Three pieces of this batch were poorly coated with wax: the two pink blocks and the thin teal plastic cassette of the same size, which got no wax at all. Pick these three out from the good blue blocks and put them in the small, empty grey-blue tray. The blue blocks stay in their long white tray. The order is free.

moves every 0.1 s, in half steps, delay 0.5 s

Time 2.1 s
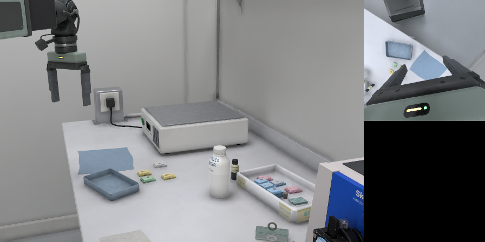C517 R412578553500600501411499545110e406511528

hold
R517500494498492500500
R540500486496480502500
R567500477496470502500
R588500469494460501500
R598498466492454501500
R600498466490452501500
R600498465490452499500
R600498465492454499500
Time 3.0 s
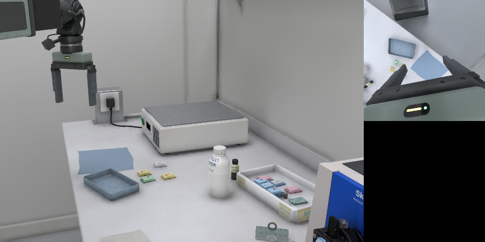C517 R418578551499600499407500536110e410511528

R602498467492454499500
R602498467490454497500
R600496466492454495500
R602496467492452495500
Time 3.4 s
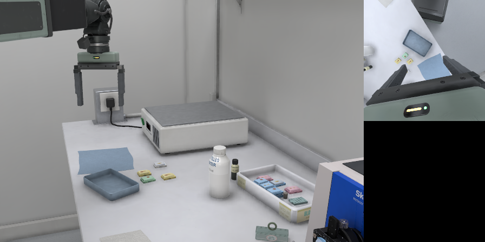C517 R439578543499600493400500502110e427511525

R604496467492452495500
R602496469493452493500
R602494467493454493500
R604494467495454493500
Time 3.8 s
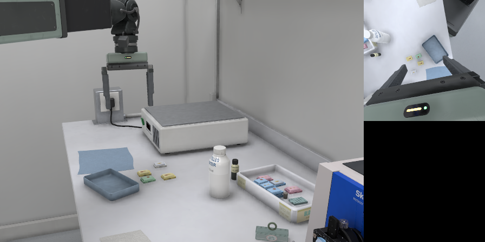C517 R461578535504599487405499468110e444511523

R602496469495452493500
R602494471495452491500
R604494471497454492500
R604494471497454492500
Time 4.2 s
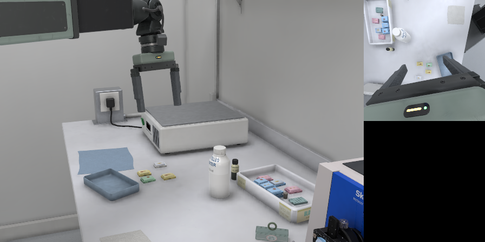C517 R484577528512598485423500436110e459511518

R604494471497452490500
R601494473499452490500
R601494473499452490500
R603494473499452490500
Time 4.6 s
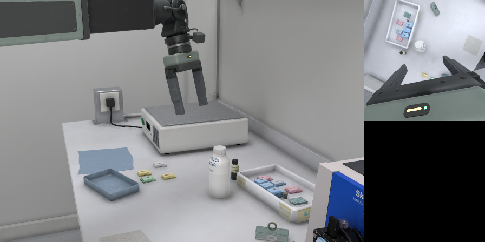C517 R506576521521597487450500413110e473511512

R601492473501454492500
R601492473503454492500
R589492477503458492500
R572494482501464492500
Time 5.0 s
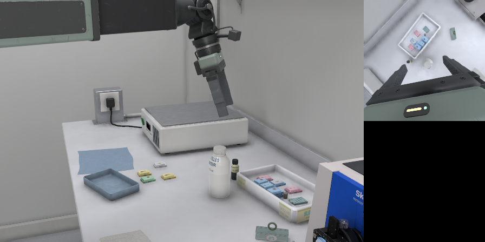C517 R529575514530595495484500401110e488511502

R547494489501476494500
R519498494
R502498498
hold
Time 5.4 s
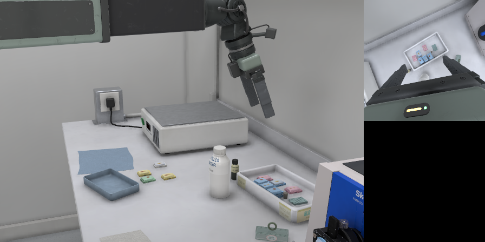C517 R551574508535593507518500402110e504511491

hold
hold
R515496508502500496460
R535492514503500490460
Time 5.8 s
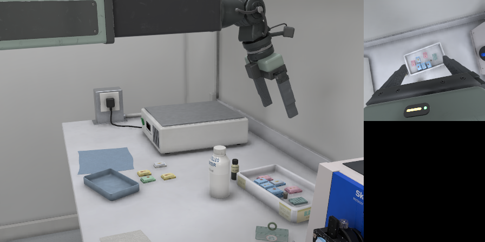C517 R559573505537592512532500405110e513511484

R552488520503500486460
R562482523506500485500
R556482520505502487460
R543486515503502488469
R523490509
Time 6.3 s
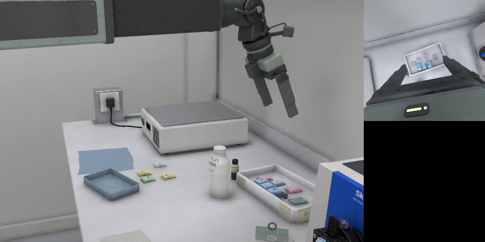C517 R560573506538592513532500405110e513511485

hold
hold
hold
hold
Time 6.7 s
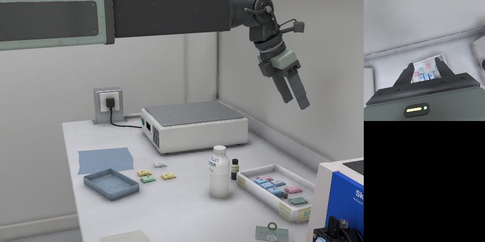C517 R572570510547587515531500405049e519512487

hold
R500502500
R500508500e500508498
R500518500e500518498
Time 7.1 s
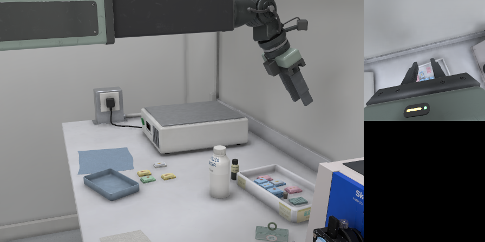C517 R575569511550585516531500405039e521512488

R500528500e500530498
R500538500e502538498
R500548500e504542500
R500556500e508544501
R500558500e508544501
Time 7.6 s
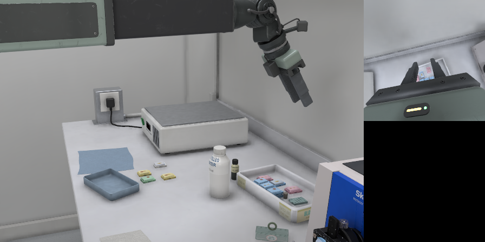C517 R575570511549586516531500405039e521512488

R500552500e502544498
R498552500e500544498
R498550500e500544498
R500550500e500544498
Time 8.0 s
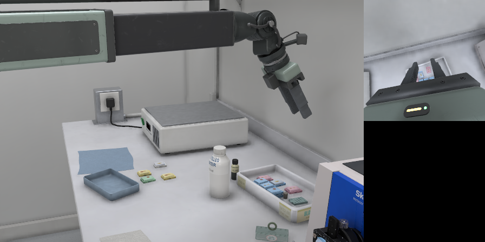C517 R575579511549586516531500405039e521520488

R500550500502500496500e502544498
R500554500e504544500
R500552500e504544500
R500552500e502544500
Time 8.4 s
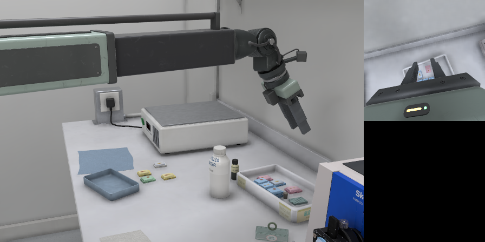C517 R575589511548587515531500405039e522530488

R500550500e500544500
R500552500e502544500
R500552500e502544502
R500552500e502544500
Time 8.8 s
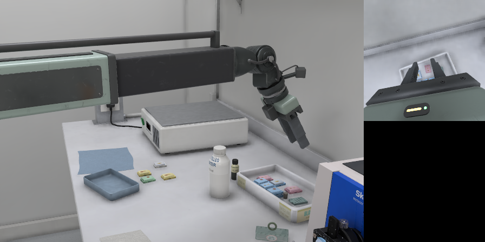C517 R575599511548587516531500405039e522540488

R500552500e502544500
R500552500e502544500
R500550500e500544500
R500546500e498544500
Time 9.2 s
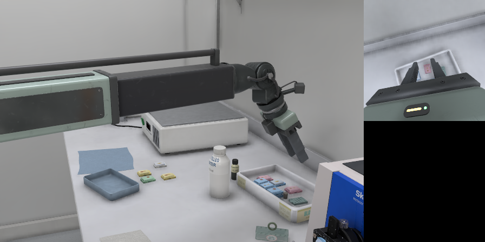C517 R575609511548586516531500405039e522550488

R500538500e492544497
R500526500e494530499
R500512500e498514500
hold
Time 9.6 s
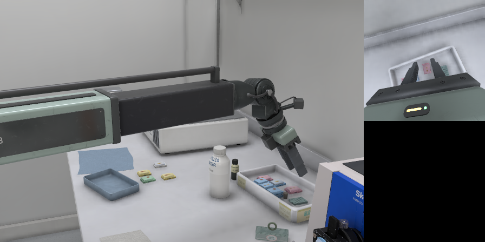C517 R575619511548586516531500405039e522560488

hold
R498500500
R496504498498498504500
R494508497497498506500
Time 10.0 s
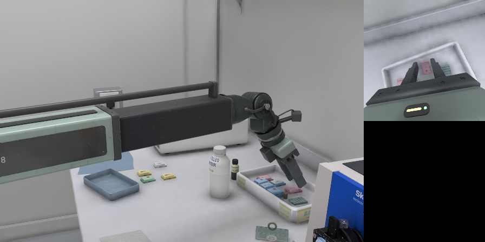C517 R575626511549585516531500405039e521569488

R496510498497498508500
R498510498497500508500
R500510500497500510500
R500510500497500510500
R500510500497500510500
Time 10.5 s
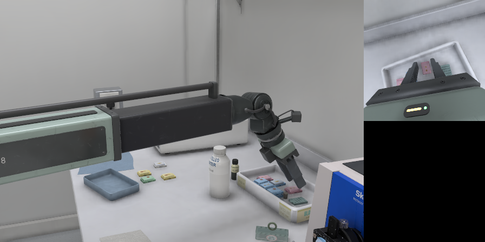C517 R575627511548586516532500405039e521569488

R500512500497500512500
R500512500497500514500
R500510500495500512500
R500510500495500512500
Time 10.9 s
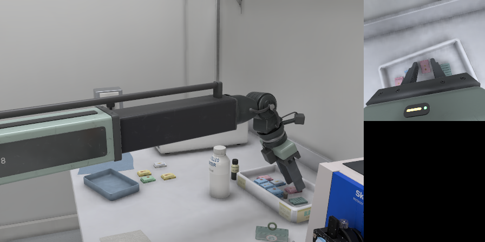C517 R574629511543589514532500405039e524569489

R500500500500500500500
R500500500
R500500500500500498500
hold
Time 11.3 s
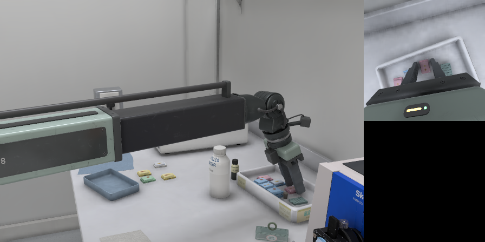C517 R574631511535593512532500405039e529569490

hold
hold
R500500500500500500485
R500498500500500498500
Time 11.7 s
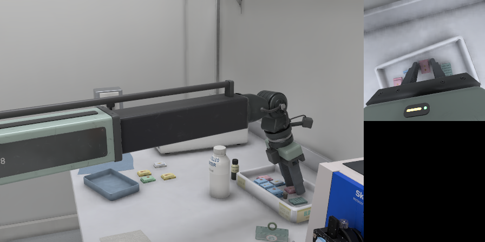C517 R574632511533594512532500405039e530569491

hold
R500498500500500498500
hold
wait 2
R500500500500500500496
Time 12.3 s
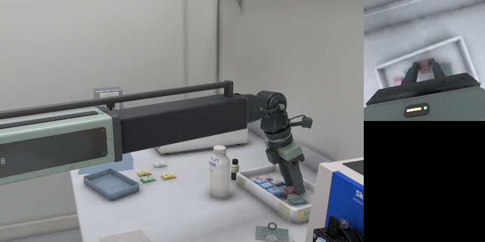C517 R574632511534593512532500405039e530569490

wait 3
R500490500503500490500
R500480500506500481500
R498468500509500473500
R496460498512500467500
R476456479511504469500
R454460457509510473500
